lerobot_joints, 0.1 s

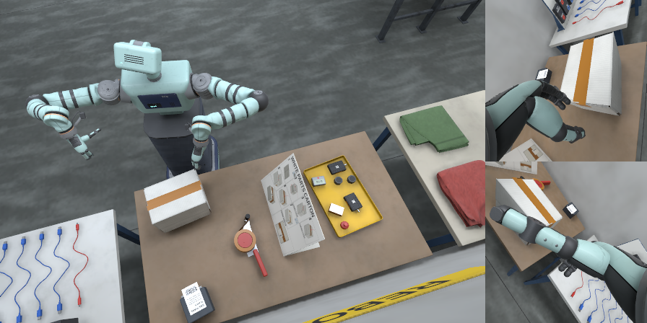R joints 77 92 -30 119 140 -110 63, 399 -274 401, -16 -8 -98, 89 41 -18, 46, tips 100 -4 38, 18 54 106, 3 54 105. L joints 91 81 -58 122 120 -94 72, 439 196 333, -16 6 -99, -91 37 17, 44, tips 13 -11 105, 18 -67 105, 3 -67 105. Torso joints 237. Base. Camera 1011 378 1480, -43 1 -90, 6 100 -2
{"right_j1.pos": 76.8, "right_j2.pos": 91.7, "right_j3.pos": -30.3, "right_j4.pos": 119.1, "right_j5.pos": 140.4, "right_j6.pos": -109.7, "right_j7.pos": 63.5, "right_grip.pos": 57, "right_thumb_x.pos": 100.0, "right_thumb_y.pos": -4.2, "right_thumb_z.pos": 38.0, "right_index_x.pos": 17.8, "right_index_y.pos": 54.4, "right_index_z.pos": 105.6, "right_middle_x.pos": 3.4, "right_middle_y.pos": 54.3, "right_middle_z.pos": 105.3, "left_j1.pos": 91.2, "left_j2.pos": 80.9, "left_j3.pos": -57.9, "left_j4.pos": 122.0, "left_j5.pos": 120.3, "left_j6.pos": -93.9, "left_j7.pos": 71.6, "left_grip.pos": 55, "left_thumb_x.pos": 12.6, "left_thumb_y.pos": -10.6, "left_thumb_z.pos": 104.8, "left_index_x.pos": 17.7, "left_index_y.pos": -67.4, "left_index_z.pos": 105.4, "left_middle_x.pos": 3.4, "left_middle_y.pos": -67.5, "left_middle_z.pos": 105.2, "t1.pos": 236.7, "forward.pos": 0.0, "left.pos": 0.0, "turn_left.pos": 0.0}

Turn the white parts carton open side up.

{"right_j1.pos": 76.9, "right_j2.pos": 91.6, "right_j3.pos": -30.4, "right_j4.pos": 119.1, "right_j5.pos": 140.4, "right_j6.pos": -109.8, "right_j7.pos": 63.6, "right_grip.pos": 57, "right_thumb_x.pos": 99.9, "right_thumb_y.pos": -4.7, "right_thumb_z.pos": 37.3, "right_index_x.pos": 17.8, "right_index_y.pos": 53.6, "right_index_z.pos": 105.1, "right_middle_x.pos": 3.2, "right_middle_y.pos": 54.2, "right_middle_z.pos": 104.8, "left_j1.pos": 91.2, "left_j2.pos": 80.9, "left_j3.pos": -57.9, "left_j4.pos": 121.9, "left_j5.pos": 120.3, "left_j6.pos": -94.0, "left_j7.pos": 71.5, "left_grip.pos": 55, "left_thumb_x.pos": 12.6, "left_thumb_y.pos": -10.7, "left_thumb_z.pos": 104.8, "left_index_x.pos": 18.0, "left_index_y.pos": -66.9, "left_index_z.pos": 105.4, "left_middle_x.pos": 3.5, "left_middle_y.pos": -67.3, "left_middle_z.pos": 105.1, "t1.pos": 236.7, "forward.pos": 6.5, "left.pos": -53.5, "turn_left.pos": 6.9}
